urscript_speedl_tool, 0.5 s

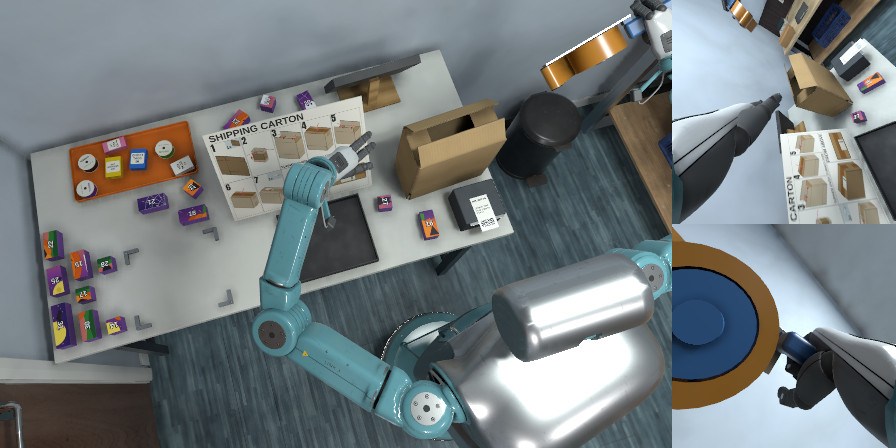R 604 877 752, -29 25 92, -40 -91 12, 0, tips 1 31 121, 16 38 71, 6 39 67. L -17 1016 440, -24 93 28, -76 0 -65, 29, tips 56 -104 74, 27 -144 97, 4 -153 102. Base. Camera 2226, -1 96 30, 100 1 0

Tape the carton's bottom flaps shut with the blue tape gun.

speedl(in_tool([0.006, -0.090, 0.060, 0.16, -0.10, 0.01]), a=5) # right
rq_move(255) # right
set_thumb([0.000, 0.000, 0.000]) # right
set_index([0.000, 0.000, 0.000]) # right
set_middle([0.000, 0.000, 0.000]) # right
speedl(in_tool([0.000, 0.000, 0.000, 0.00, 0.00, 0.00]), a=5) # left
rq_move(177) # left
set_thumb([0.000, 0.000, 0.000]) # left
set_index([0.000, 0.000, 0.000]) # left
set_middle([0.000, 0.000, 0.000]) # left
set_base([0.000, 0.000, 0.000])
